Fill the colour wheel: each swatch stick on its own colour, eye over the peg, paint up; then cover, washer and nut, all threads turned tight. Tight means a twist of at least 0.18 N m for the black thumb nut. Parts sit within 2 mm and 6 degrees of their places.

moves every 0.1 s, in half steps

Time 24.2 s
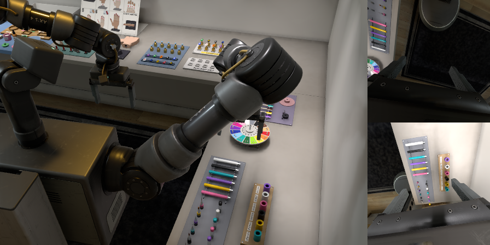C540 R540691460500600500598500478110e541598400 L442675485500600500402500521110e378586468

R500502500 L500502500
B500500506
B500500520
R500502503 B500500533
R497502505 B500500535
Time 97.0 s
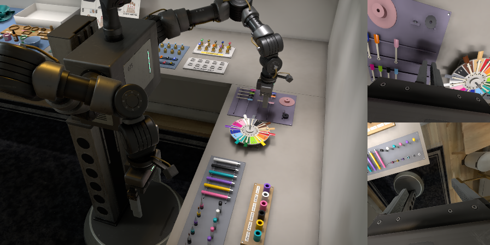C540 R474691401500600500466500406110e414598407 L584745572500600499469499405010e556650617

L525542626
L522546610
L515540583
L509530552
L504518525
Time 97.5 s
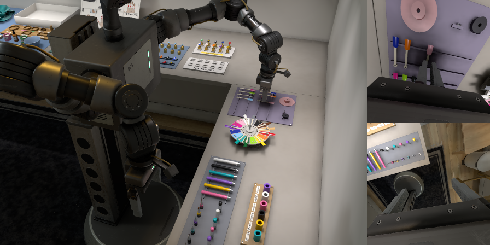C540 R474691401500600500466500406110e414598407 L588754593500600499469499405010e552656633

L503510510
hold
L500502500
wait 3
L499506498
L499512498
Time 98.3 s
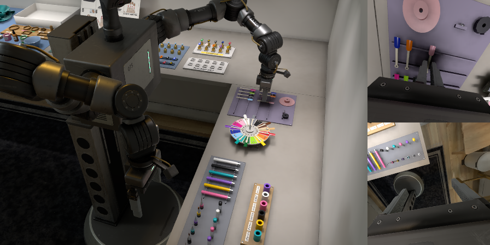C540 R474691401500600500466500406110e414598407 L588755594500600500469500405010e552657633

L497516500
L500516500
L500512500
hold
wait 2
L500502500500500500497
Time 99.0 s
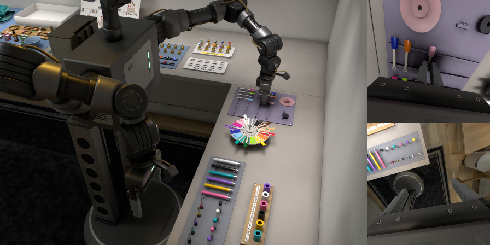C540 R474691401500600500466500406110e414598407 L588757594500600500469500405010e552658633

hold
L500502500500500500497
L500502500500500500497
hold
hold
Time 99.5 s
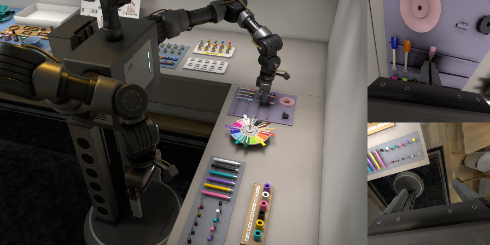C540 R474691401500600500466500406110e414598407 L588757594500600500469500405004e552658633

L500490500
L500468500500498500500e495470504
L497452497500494500500
L492448491500486500500
L485454479500470500500
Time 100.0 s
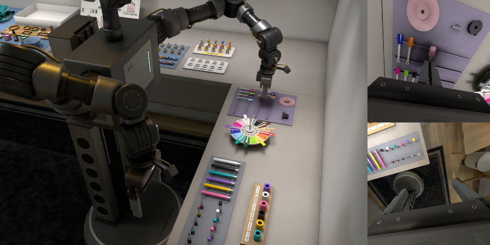C540 R474691401500600500466500406110e414598407 L588748593500600499475500403004e551653634

L477462465501452502500
L465470451501430502500
L457480437501412502500
L449490428500398500500e512500470
L448498423500392500500e515494457
